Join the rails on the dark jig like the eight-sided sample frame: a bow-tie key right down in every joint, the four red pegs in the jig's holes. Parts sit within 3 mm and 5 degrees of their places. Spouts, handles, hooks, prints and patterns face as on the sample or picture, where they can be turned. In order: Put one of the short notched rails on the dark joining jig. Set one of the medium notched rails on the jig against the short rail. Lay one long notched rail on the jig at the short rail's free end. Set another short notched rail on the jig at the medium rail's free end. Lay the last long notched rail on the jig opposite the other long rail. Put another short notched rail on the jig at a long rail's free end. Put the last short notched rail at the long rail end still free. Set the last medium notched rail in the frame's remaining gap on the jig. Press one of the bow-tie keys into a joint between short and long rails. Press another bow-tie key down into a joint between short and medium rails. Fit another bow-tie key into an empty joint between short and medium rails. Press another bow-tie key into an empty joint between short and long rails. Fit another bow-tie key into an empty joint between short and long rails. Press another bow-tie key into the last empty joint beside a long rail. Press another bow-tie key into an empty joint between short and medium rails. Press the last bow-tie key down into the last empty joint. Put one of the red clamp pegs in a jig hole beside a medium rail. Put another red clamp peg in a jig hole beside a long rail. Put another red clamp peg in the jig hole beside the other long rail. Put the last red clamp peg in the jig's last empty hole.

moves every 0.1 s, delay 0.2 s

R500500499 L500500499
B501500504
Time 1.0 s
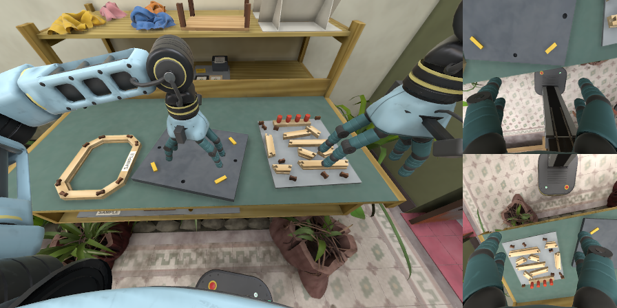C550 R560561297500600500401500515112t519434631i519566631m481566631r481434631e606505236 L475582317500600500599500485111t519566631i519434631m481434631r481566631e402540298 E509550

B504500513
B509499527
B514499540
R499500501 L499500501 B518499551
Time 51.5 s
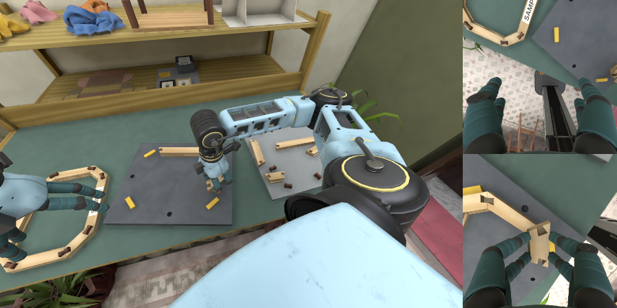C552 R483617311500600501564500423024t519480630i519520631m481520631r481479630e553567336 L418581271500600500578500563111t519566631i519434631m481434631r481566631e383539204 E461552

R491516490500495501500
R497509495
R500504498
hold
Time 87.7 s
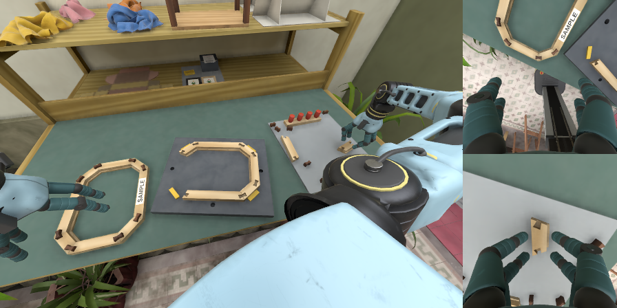C552 R626628368500600500552500415034t519475631i519525631m481525631r481475631e604546299 L418582271500600500578500563111t519566631i519434631m481434631r481566631e383539204 E461552

R499499498
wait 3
R499505499
R499511499
R499516499
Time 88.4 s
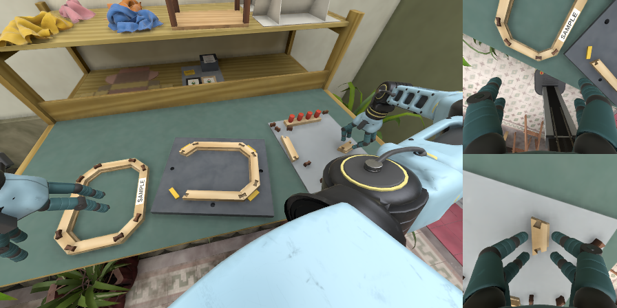C552 R625628368500600500552500415034t519475631i519525631m481525631r481475631e604546299 L418582271500600500578500563111t519566631i519434631m481434631r481566631e383539204 E461552

R500517499
R499514499
R500509499
R500504498
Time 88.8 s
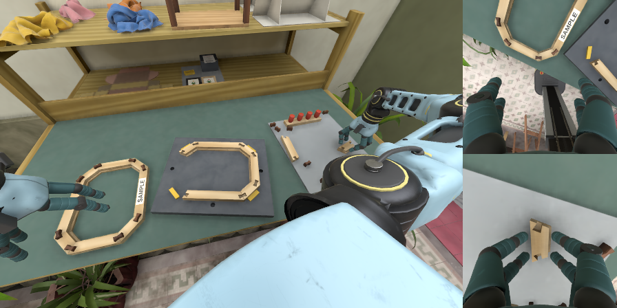C552 R625634368500600500552500415034t519475631i519525631m481525631r481475631e603548301 L418582271500600500578500563111t519566631i519434631m481434631r481566631e383539204 E461552

hold
hold
hold
Rt500505500i500495500m500495500r500505500
hold
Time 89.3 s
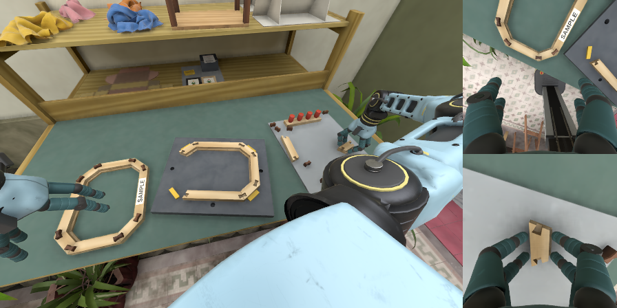C552 R625635368500600500552500415034t519475631i519525631m481525631r481475631e603548302 L418582271500600500578500563111t519566631i519434631m481434631r481566631e383539204 E461552

Rt500505500i500495500m500495500r500505500
Rt500501500i500499500m500499500r500501500
Rt500506498i500490497m500490497r500510497
Rt500512496i500481493m500481493r500519493
Rt500516494i500475490m500475490r500525490
Rr500524490
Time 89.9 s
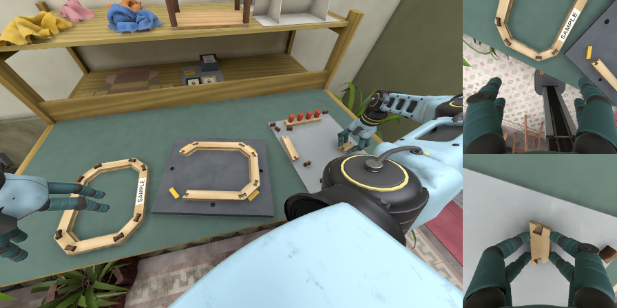C552 R625635368500600500552500415024t519480631i519521631m481520631r481480631e603548302 L418582271500600500578500563111t519566631i519434631m481434631r481566631e383539204 E461552

R498495499m500477490r500523490
R497488498
R490475496500498500500
R480459493500494500500e508485477
R469453490500491500500e509483473
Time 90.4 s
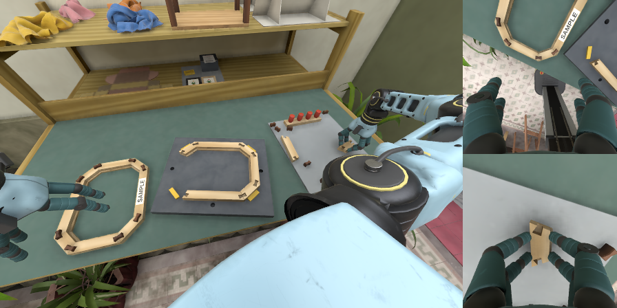C552 R624632367500600500553500415024t519480630i519520631m481520631r481480631e603547300 L418582271500600500578500563111t519566631i519434631m481434631r481566631e383539204 E461552

R460458488500488500500e508486473
R455472487500487501500e505488479
R452485486500486501500e503491485
R452494486499486501500e502494488
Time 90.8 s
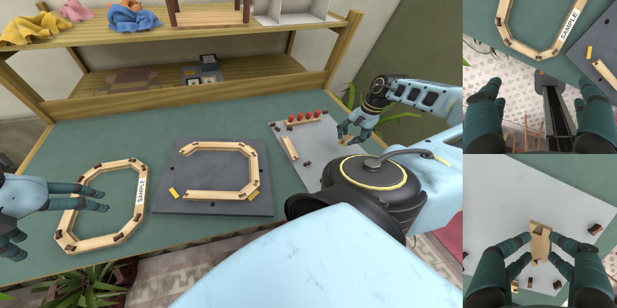C552 R612618364501600501563500422024t519480630i519520631m481520631r481480631e606541291 L418582271500600500578500563111t519566631i519434631m481434631r481566631e383539205 E461552

R452498486499486501500
R452499485500486501500
R451500485500486501500
R451500485500486501500
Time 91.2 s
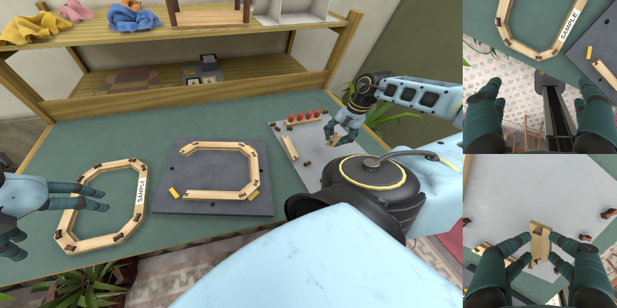C552 R596617360501600500575500434024t519480630i519520631m481520631r481480631e607539287 L418582271500600500578500563111t519566631i519434631m481434631r481566631e383539204 E461552

R451500485499486501500
R452500485499486501500
R452499486500486501500
R452499485500486501500e499505508
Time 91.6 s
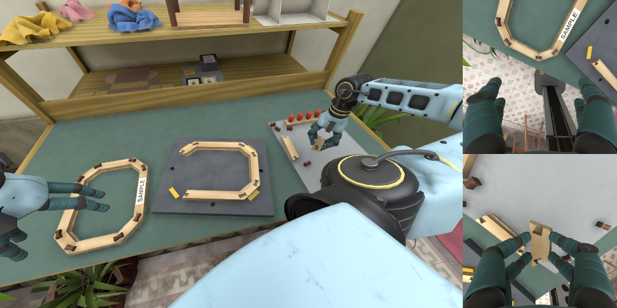C552 R579617355501600500585500447024t519480630i519520631m481520631r481480631e607538288 L418582271500600500578500563111t519566631i519434631m481434631r481566631e383539205 E461552

R452499485500486500500
R452499485500486500500
R453500485500486500500
R453499486500486501500
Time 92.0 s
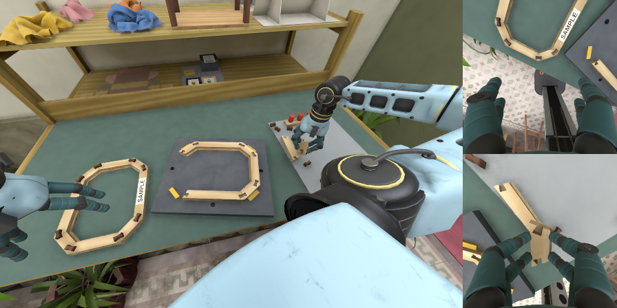C552 R563617350501600500593499462024t519480630i519520631m481520631r481480631e606539291 L418582271500600500578500563111t519566631i519434631m481434631r481566631e383539205 E461552

R453499485500486501500
R452499485500486501500
R453500485500486500500
R453499485499486500500
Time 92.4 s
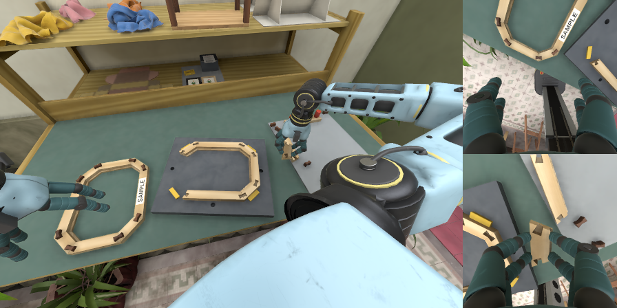C552 R546617346501600500598500479024t519480630i519520631m481520631r481480631e603542299 L418582271500600500578500563111t519566631i519434631m481434631r481566631e383539205 E461552

R453499485499486500500
R452499485500486501500
R452499485500486501500
R453500485500486501500
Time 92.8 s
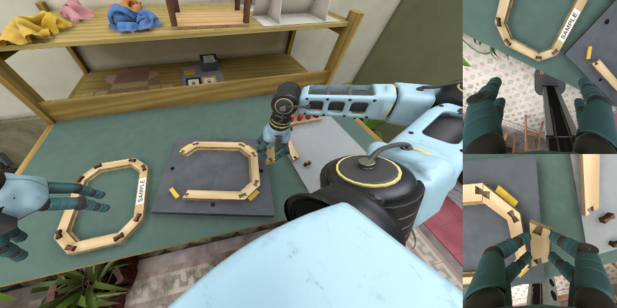C552 R530617341501600500600499495024t519480630i519520631m481520631r481480631e598547310 L418582271500600500578500563111t519566631i519434631m481434631r481566631e383539204 E461552

R453499484500486501500
R453500484500486501500
R453499484500486500500
R453499485500486500500e459519530
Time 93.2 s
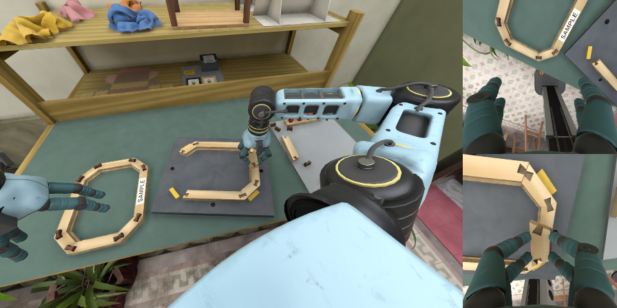C552 R514617336501600500599500512024t519480630i519520631m481520631r481480631e588555321 L418582271500600500578500563111t519566631i519434631m481434631r481566631e383539204 E461552

R453499485500486500500
R453499485500486501500
R454499484500486501500
R454499484500486501500
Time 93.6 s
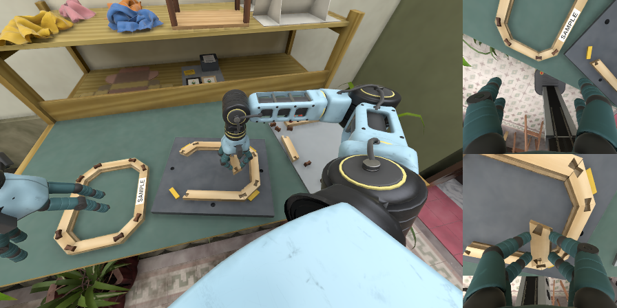C552 R497617331501600500596499529024t519480630i519520631m481520631r481480631e573561331 L418582271500600500578500563111t519566631i519434631m481434631r481566631e383539204 E461552

R453499484500486501500
R453500484500486501500
R453500484500486501500
R454499484501486501500
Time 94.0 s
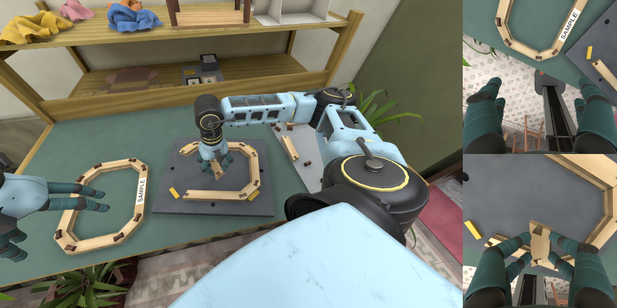C552 R481617326501600499590500545024t519480630i519520631m481520631r481480631e556566336 L418582271500600500578500563111t519566631i519434631m481434631r481566631e383539204 E461552

R454499484501486501500
R455501484500487501500
R456503485500487500500
R462509487500489501500
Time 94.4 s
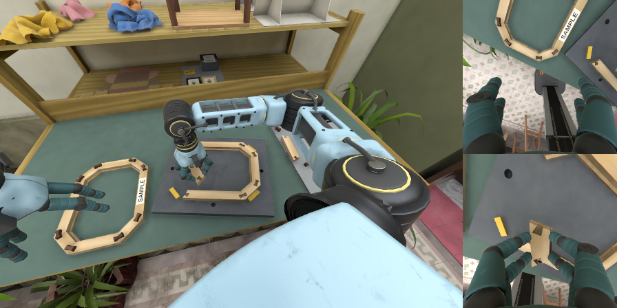C552 R465617320501600500581499559024t519480630i519520631m481520631r481480631e539568337 L418582271500600500578500563111t519566631i519434631m481434631r481566631e383539204 E461552

R470517490500491501500
R480520493500494501500
R489516496
R496509498
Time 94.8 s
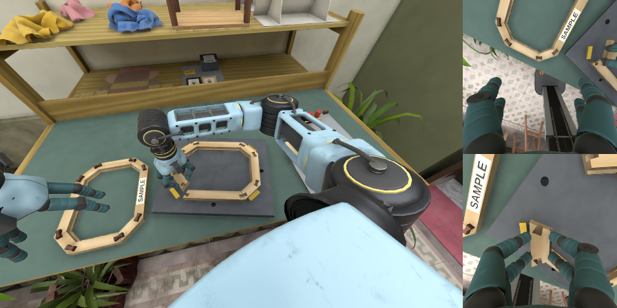C552 R454622317501600500574499568024t519480630i519520631m481520631r481480631e527570335 L418582271500600500578500563111t519566631i519434631m481434631r481566631e384539204 E461552

hold
hold
hold
hold
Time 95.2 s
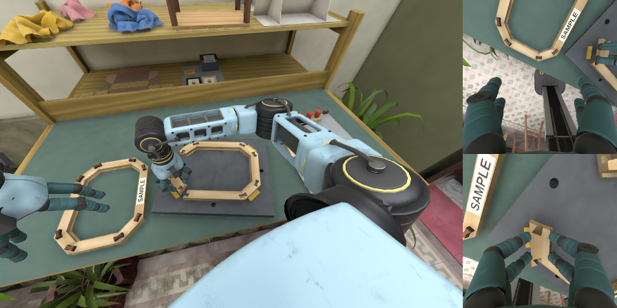C552 R452624316500600500573500569024t519480630i519520631m481520631r481480631e526571334 L418582271500600500578500563111t519566631i519434631m481434631r481566631e384539204 E461552

hold
R502500500
R503500500
R503500500500499500500
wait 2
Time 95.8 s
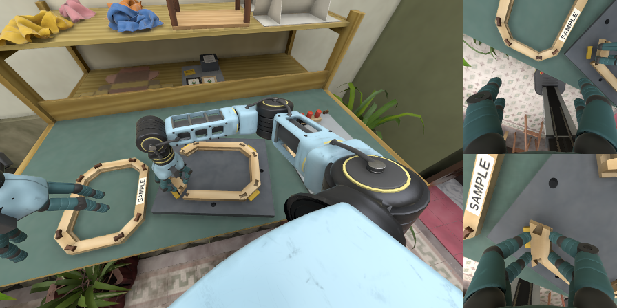C552 R453624316500600500573500569024t519480630i519520631m481520631r481480631e527571334 L418582271500600500578500563111t519566631i519434631m481434631r481566631e384539204 E461552

hold
R501506499501499500500
R501512499
R501517499
R501516499
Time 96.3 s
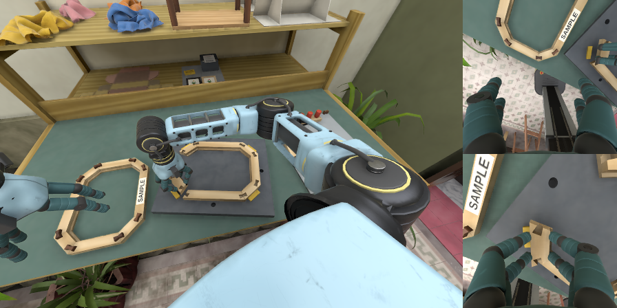C552 R453625316501600500572499569024t519480630i519520631m481520631r481480631e527572334 L418582271500600500578500563111t519566631i519434631m481434631r481566631e384539204 E461552

R501512499
R501508498t500514495i500476490
R501504497
R502502496
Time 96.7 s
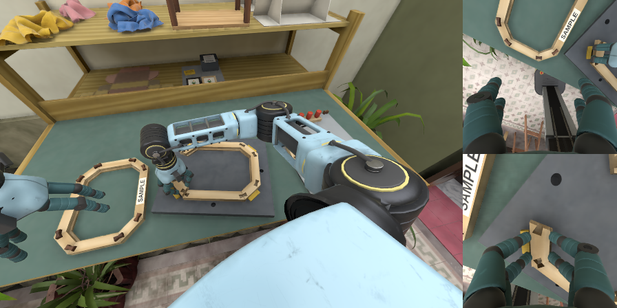C552 R453630316501600500572499570024t519480630i519520631m481520631r481480631e527574334 L418582271500600500578500563111t519566631i519434631m481434631r481566631e384539204 E461552

hold
R501501498
hold
R501500499
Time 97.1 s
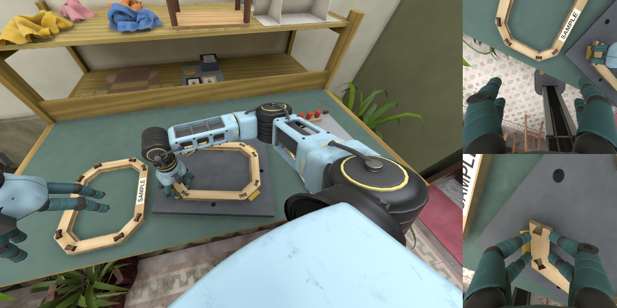C552 R453631315501600501572499570024t519480630i519520631m481520631r481480631e527574334 L418582271500600500578500563111t519566631i519434631m481434631r481566631e384539204 E461552

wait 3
Rt500507498i500488496m500488496r500512496
Rt500501500i500501500m500501500r500501500
Rt500498500i500502500m500502500r500498500
Rt500496500i500503500m500503500r500496500
hold
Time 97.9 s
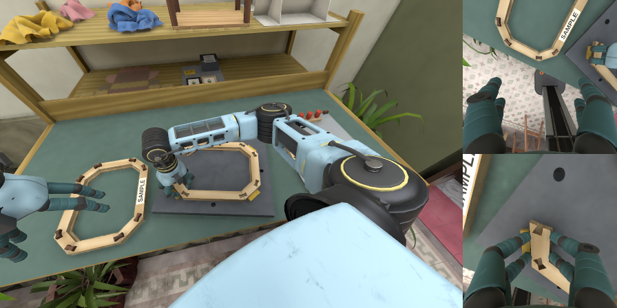C552 R453632315501600500572499570027t519479631i519523631m481523631r481479631e527574334 L418582271500600500578500563111t519566631i519434631m481434631r481566631e384539204 E461552

hold
Rt500499500i500501500m500501500
Rt500499500m500501500r500499500
Ri500501500m500501500
R501499499
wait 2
R503492500
R507483502
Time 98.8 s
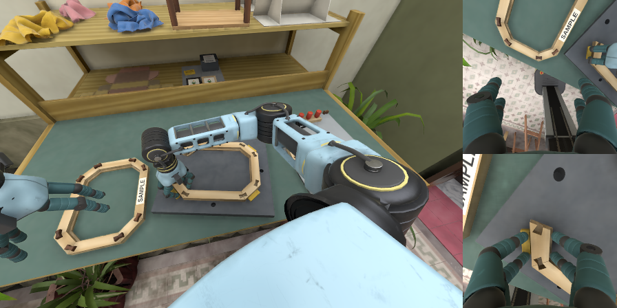C552 R453631315501600500572499570034t519475631i519525631m481525631r481475631e527574334 L418582271500600500578500563111t519566631i519434631m481434631r481566631e384539204 E461552

R519471508500503500500
R533464515500505500500
R548470521500508500500
R558481525500509499500
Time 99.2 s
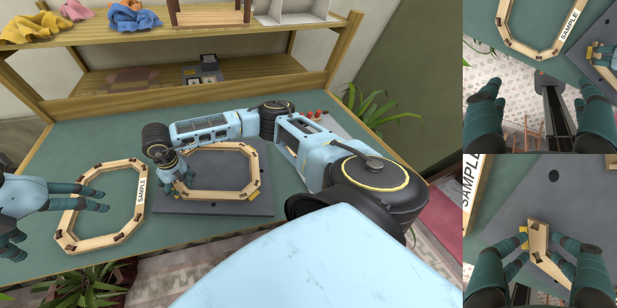C552 R457625317500600501573499568034t519475631i519525631m481525631r481475631e533571336 L418582271500600500578500563111t519566631i519434631m481434631r481566631e384539204 E461552

R563491527500510499500
R564497528500510499500
R564499528500510499500
R564500528500510499500
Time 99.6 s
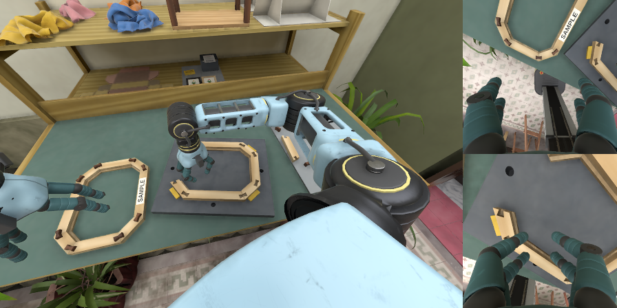C552 R475619326500600501580500560034t519475631i519525631m481525631r481475631e554567336 L418582271500600500578500563111t519566631i519434631m481434631r481566631e383539204 E461552

R564500528500510499500
R564500528500510499500
R564500527500510500500
R564499528500510500500
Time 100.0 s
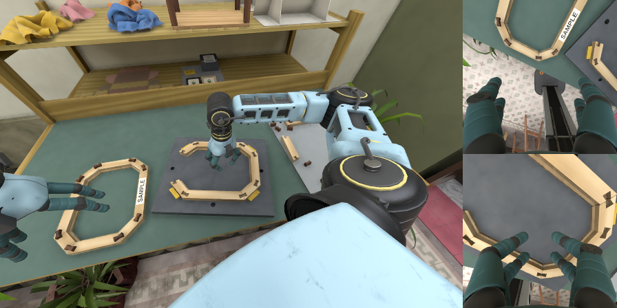C552 R497619336500600501586500550034t519475631i519525631m481525631r481475631e576561330 L418582271500600500578500563111t519566631i519434631m481434631r481566631e383539204 E461552

R563499527500510500500
R563499527500510499500
R563499527500510499500
R563499528500510499500
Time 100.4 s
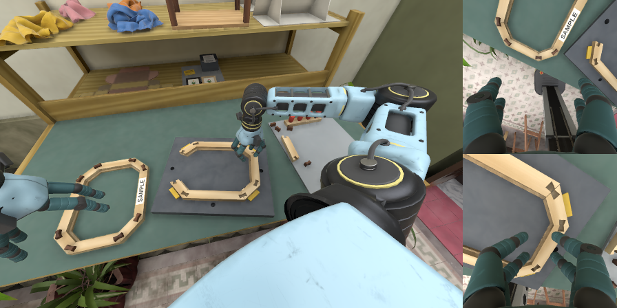C552 R518619346499600500592501540034t519475631i519525631m481525631r481475631e591552318 L418582271500600500578500563111t519566631i519434631m481434631r481566631e383539204 E461552

R563499528500510499500
R562500527500510499500e516488476
R560504526501510500500e512492480
R556509524501509500500e509496485
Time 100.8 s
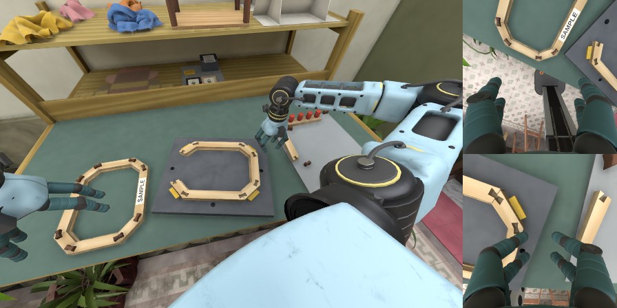C552 R540619356500600500596500528034t519475631i519525631m481525631r481475631e599546308 L418582271500600500578500563111t519566631i519434631m481434631r481566631e383539204 E461552

R547517520501507500500
R536522515500506499500
R522520509
R511514504
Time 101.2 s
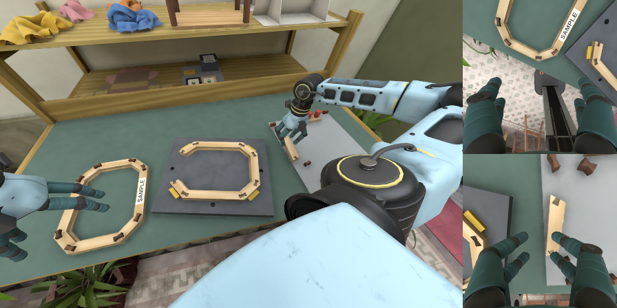C552 R558623365499600500598501518034t519475631i519525631m481525631r481475631e601545305 L418582271500600500578500563111t519566631i519434631m481434631r481566631e383539204 E461552

R504506501
hold
R500500499501500500500
hold
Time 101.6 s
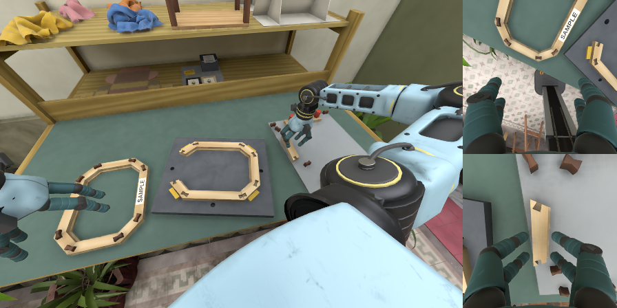C552 R563628366500600499599500516034t519475631i519525631m481525631r481475631e600546305 L418582271500600500578500563111t519566631i519434631m481434631r481566631e383539204 E461552

hold
hold
hold
hold
R499498497
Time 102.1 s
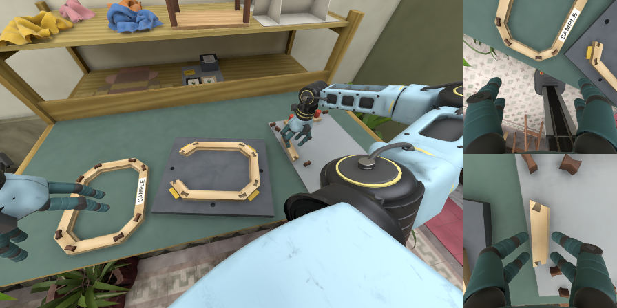C552 R563628367500600500599500516034t519475631i519525631m481525631r481475631e600546305 L418582271500600500578500563111t519566631i519434631m481434631r481566631e383539204 E461552

hold
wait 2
R499505499
R499512498
R500517498
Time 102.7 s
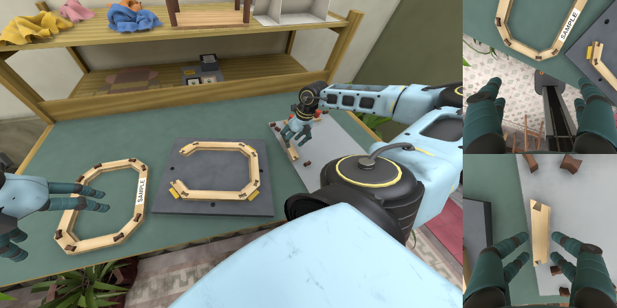C552 R563628366500600500599500516034t519475631i519525631m481525631r481475631e600546305 L418582271500600500578500563111t519566631i519434631m481434631r481566631e383539204 E461552

R500518498
R500514499
R500509499
hold
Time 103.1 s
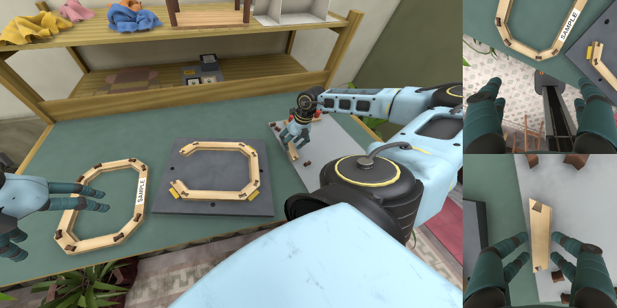C552 R562634366500600500599500516034t519475631i519525631m481525631r481475631e599547307 L418582271500600500578500563111t519566631i519434631m481434631r481566631e383539204 E461552

R500501498
hold
hold
hold
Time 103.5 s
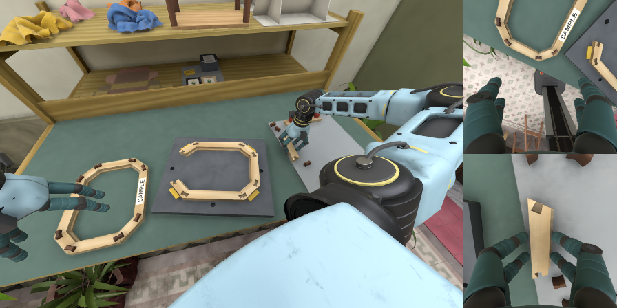C552 R562635366500600500599500516034t519475631i519525631m481525631r481475631e599547308 L418582271500600500578500563111t519566631i519434631m481434631r481566631e383539204 E461552

Rt500504500i500495500m500495500r500505500
hold
Rt500504500i500495500m500495500r500505500
Rt500501500i500499500m500501500r500499500
Rt500505498i500491497m500491497r500509497
Rt500511496i500482493m500482493r500518493
Rt500515495i500475490m500475490r500525490
Rt500514495
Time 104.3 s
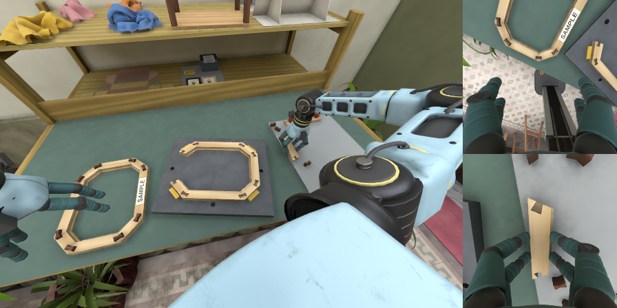C552 R562635366500600500599500516024t519480630i519520630m481520630r481480630e599547307 L418582271500600500578500563111t519566631i519434631m481434631r481566631e383539204 E461552

R499495498i500477491
R498488498
R491475497500501500500
R480459494
R468453491500502500500
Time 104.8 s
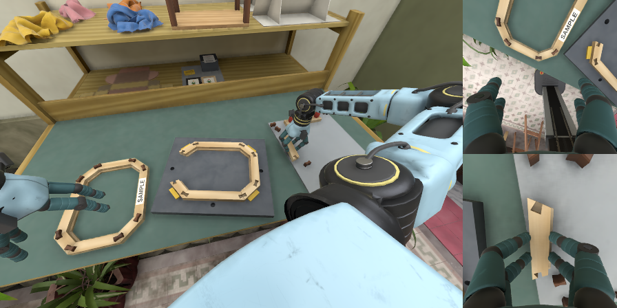C552 R562632366500600500599500516024t519480630i519520630m481520630r481480630e600546306 L418582271500600500578500563111t519566631i519434631m481434631r481566631e383539204 E461552

R460459489
R455473488500502500500
R452486488500502500500
R451494488500502500500
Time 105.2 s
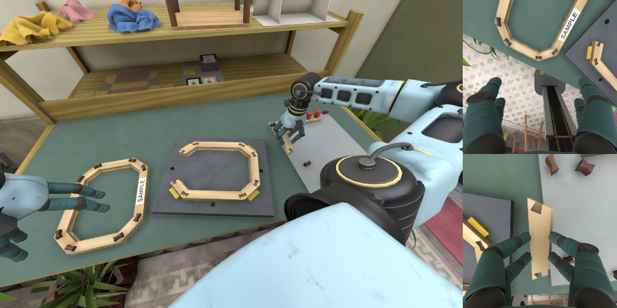C552 R549618363500600500599500514024t519480630i519520630m481520630r481480630e599546307 L418582271500600500578500563111t519566631i519434631m481434631r481566631e383539205 E461552

R452498488499502500500
R452499487499502501500
R452499487500503501500
R452499487
